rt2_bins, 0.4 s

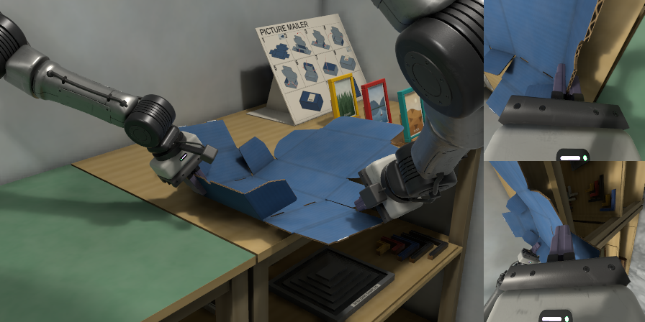R 279 -399 61, 58 49 -65, -39 -54 -75, 0. L 306 -73 46, 36 -38 -86, -72 47 -51, 3. Base. Camera -616 -434 488, 89 26 -37, 28 -96 -2

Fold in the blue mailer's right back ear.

0 143 113 117 125 130 126 255 128 128 128 128 128 128 255 128 128 128
